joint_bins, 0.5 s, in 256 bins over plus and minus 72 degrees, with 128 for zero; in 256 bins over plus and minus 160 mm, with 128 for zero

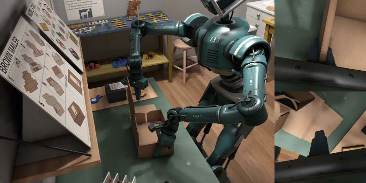R joints 94 33 -106 101 91 -76 33, 453 -124 103, 1 0 -100, 55 -83 0, 0. L joints 76 52 -101 105 53 -52 53, 512 217 24, 44 -11 -89, -25 -97 -1, 9. Torso joints 372. Base. Camera 850 1035 884, -28 -81 -52, -93 37 -9

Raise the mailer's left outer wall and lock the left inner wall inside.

127 143 124 141 122 132 185 1 130 128 125 128 128 129 129 15 127 128 128 128
